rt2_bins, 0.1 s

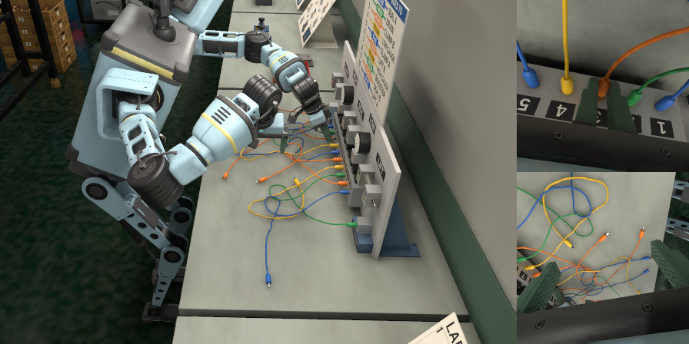R 405 -342 238, 0 34 -94, -100 0 0, 110. L 652 -7 65, 49 -1 -87, 2 100 0, 12. Base. Camera 387 -1339 912, 1 80 -60, 100 0 2

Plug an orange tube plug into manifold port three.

0 128 128 128 128 128 128 0 131 128 128 128 128 128 255 128 128 128
